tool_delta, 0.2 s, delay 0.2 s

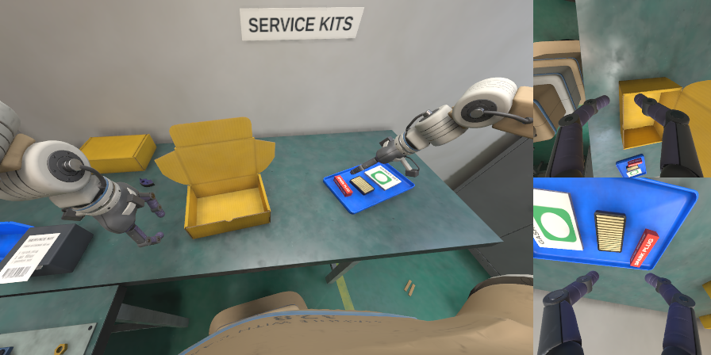R 329 431 431, -24 90 36, -86 -2 -51, 68, tips 0 -43 146, 0 42 147. L -255 386 198, 9 98 20, -25 -17 95, 36, tips 0 26 146, 0 -26 146. Base. Head -14 48. Camera 1332, 0 75 67, 100 0 0

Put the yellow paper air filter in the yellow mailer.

R530472511503501502501t500500500i500500500 L500500500500500500501t500500500i500500500 B500500500 E501500
